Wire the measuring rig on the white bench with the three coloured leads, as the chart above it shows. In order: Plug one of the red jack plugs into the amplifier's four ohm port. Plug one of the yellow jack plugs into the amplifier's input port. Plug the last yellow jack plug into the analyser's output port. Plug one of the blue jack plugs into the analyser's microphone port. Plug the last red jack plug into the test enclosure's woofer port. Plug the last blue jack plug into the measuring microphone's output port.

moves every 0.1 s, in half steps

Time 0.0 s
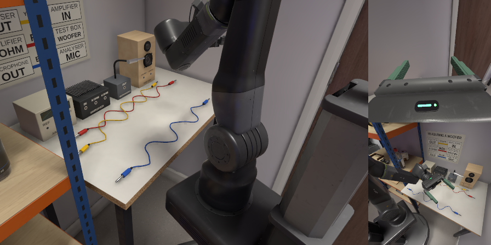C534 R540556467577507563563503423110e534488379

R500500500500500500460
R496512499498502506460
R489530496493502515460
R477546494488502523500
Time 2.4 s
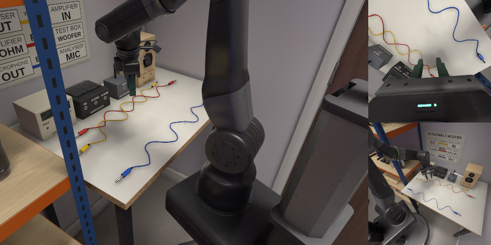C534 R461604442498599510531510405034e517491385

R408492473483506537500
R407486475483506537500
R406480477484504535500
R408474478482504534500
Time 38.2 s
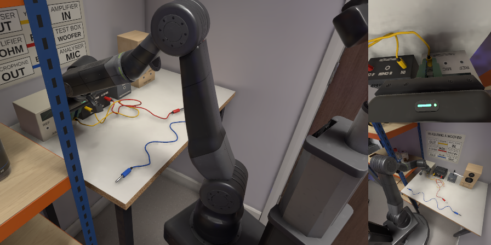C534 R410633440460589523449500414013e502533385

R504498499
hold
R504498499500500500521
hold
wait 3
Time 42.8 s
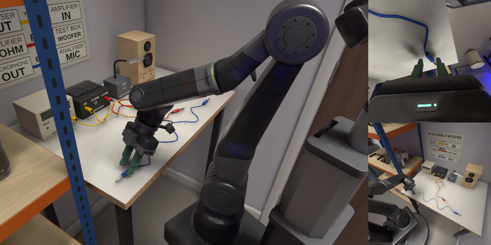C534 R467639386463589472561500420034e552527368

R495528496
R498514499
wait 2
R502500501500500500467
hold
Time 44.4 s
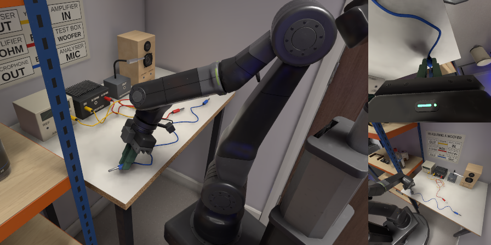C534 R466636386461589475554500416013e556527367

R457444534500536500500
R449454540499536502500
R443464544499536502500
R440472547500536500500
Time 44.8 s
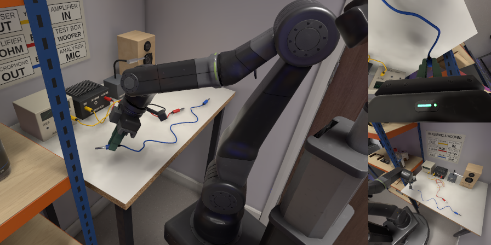C534 R455623395455588487526500404013e555527368

R437480549500536500500
R437486550502536501500
R437494550502538501500
R437500550500538500500
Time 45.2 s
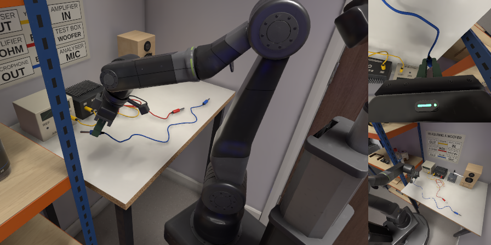C534 R441620405454589500499500400013e543526371

R435506550499536502500
R437512549501536503500
R440522547502536501500
R443528544502536501500
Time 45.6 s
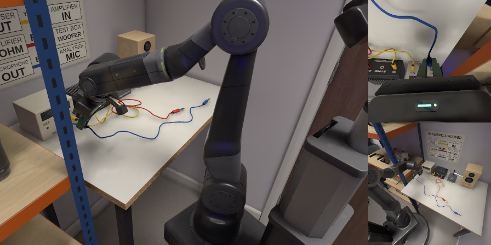C534 R428622415455589511475500403013e526527375

R449536540500534500500
R458540532499530502500
R471534522501522503500
R485522512502512501500
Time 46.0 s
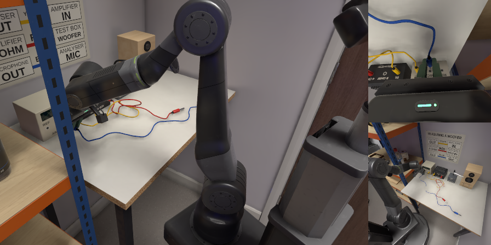C534 R417631423459589522451500413013e512530378

hold
R502502501
hold
hold
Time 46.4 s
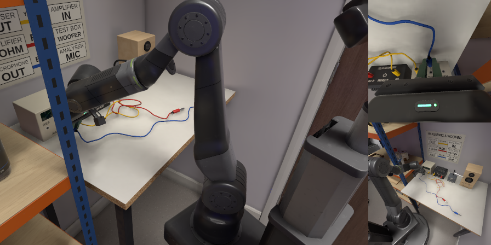C534 R416633423460588524450500413013e510530378

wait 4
R504496499
hold
R502498501
hold
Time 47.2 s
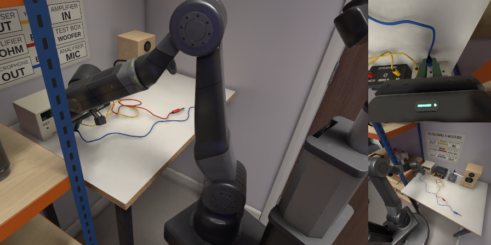C534 R417632423460589524450500413013e510530378

R499500502
R492500506500502500500
R484500511
R481500513
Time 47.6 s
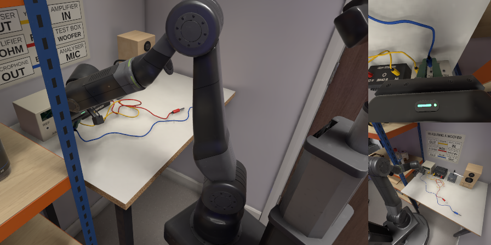C534 R415633424460589524449500414013e508531379

R484498509
R487498508
R487498508
R484498509
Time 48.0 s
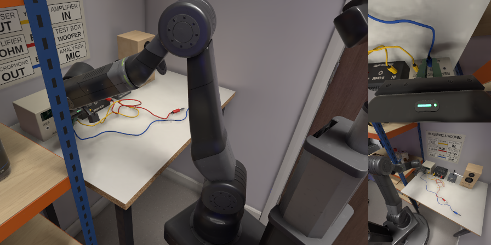C534 R411633427460589524449500414013e505532380

R483498513
R481498513
R481498513
R483498513
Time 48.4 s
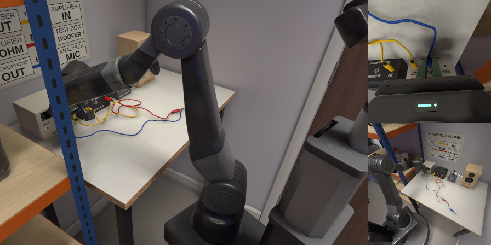C534 R407633429461589523449501414013e502533381

R480498515
R481498513
R485498512
R489498509
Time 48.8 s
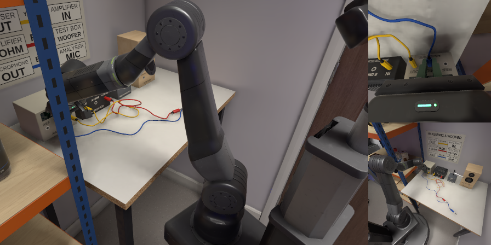C534 R405633430461589523449500414013e499534382

hold
hold
R497498503
R502498501
R504498499
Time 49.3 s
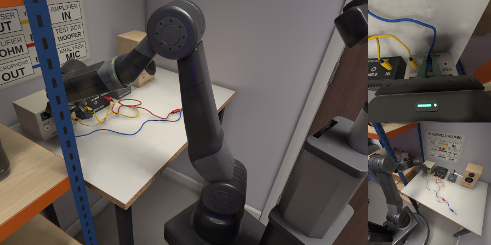C534 R405633430461589523449500414013e500534382

hold
hold
R504498499500500500521
hold
hold
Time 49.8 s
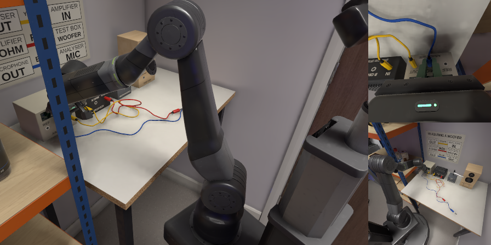C534 R405633430460589524449500414013e500534382

hold
R502498501
hold
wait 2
R522480499499506502500
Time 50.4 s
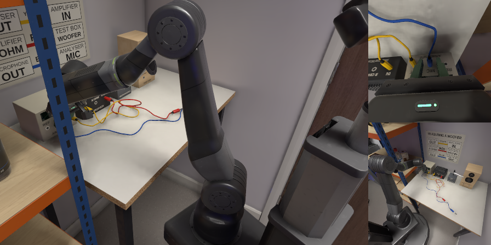C534 R406633430460589524449500414034e500534382

R544464500501512503500
R571460509501524503500
R589470519501534503500
R598478529503538503500
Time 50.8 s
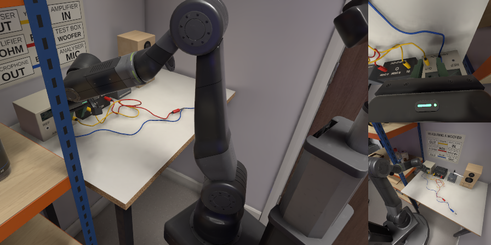C534 R419626432463588531436500424034e513529379

R599484531503538503500
R598490535504538501500
R597494539504538501500
R596498541504540501500
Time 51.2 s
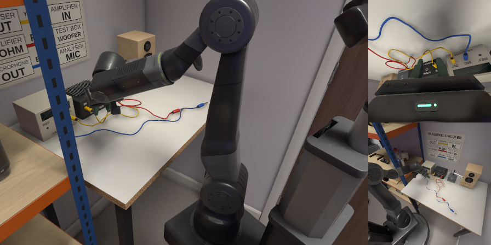C534 R440623440472586542417500445034e526527376

R596500541504540501500
R594502542506538502500
R594502542506538500500
R595504544504540499500
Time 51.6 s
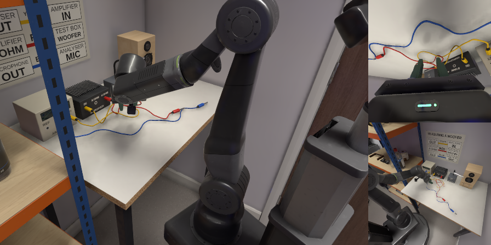C534 R461624449484584552404500471034e533526375

R594508546504540499500
R592510548504538499500
R590512547504538499500
R589516549504540499500
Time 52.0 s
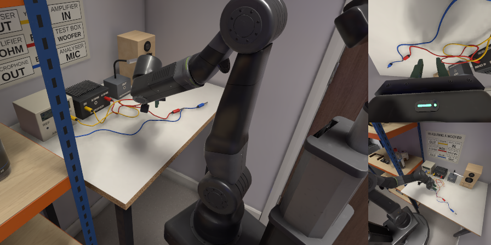C534 R481626460500583556400500500034e535526375

R586522552505540497500
R579526554505538497500
R569530553505534497500
R547530541504524499500
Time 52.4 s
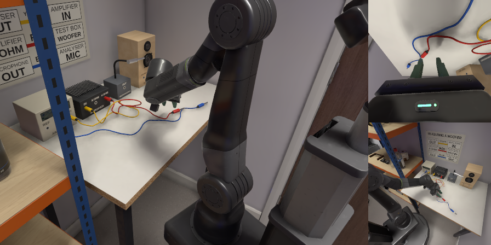C534 R498631471516581556404500528034e530527381

R523524527503514499500
R508512513501508498500
R501504504
hold
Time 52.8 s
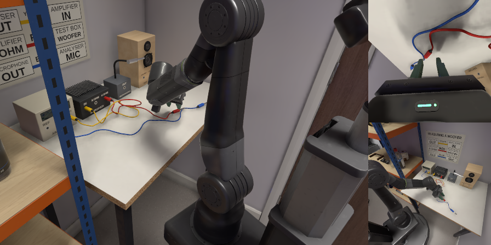C534 R501634475521580556406500535034e526528386

hold
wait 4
R499500497
hold
hold
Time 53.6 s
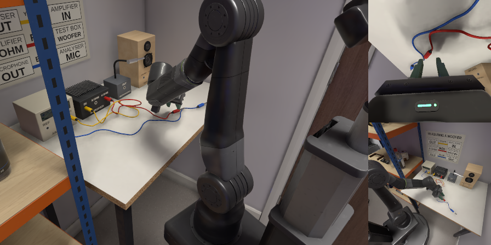C534 R500635475521580556406500535034e526528386

hold
R503502503500506500492
R505506504500514500500
R504508506500524500500
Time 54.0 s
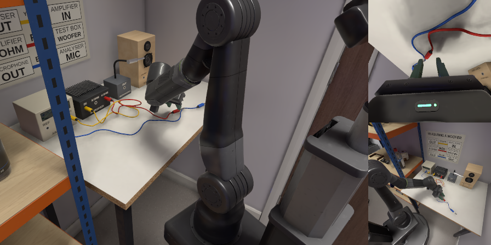C534 R501636476525580554409500542034e525528387

R506510506502528501500
R506512506500530500500
R506512506500532500500
R504512506500528500500
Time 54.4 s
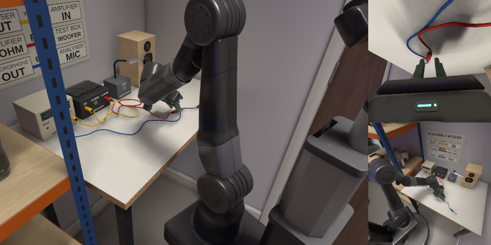C534 R502638477537580547421500561026e519530393

R503512503500522500500
R504516501500514500500
R503518499
R503512499
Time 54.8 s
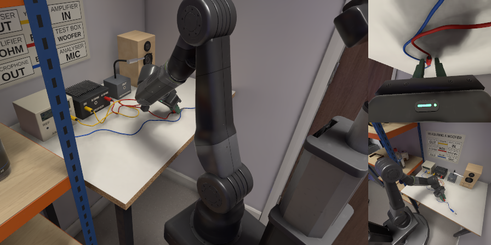C534 R503642478541580544427500568026e515532397

hold
hold
R500500500500500500475
hold
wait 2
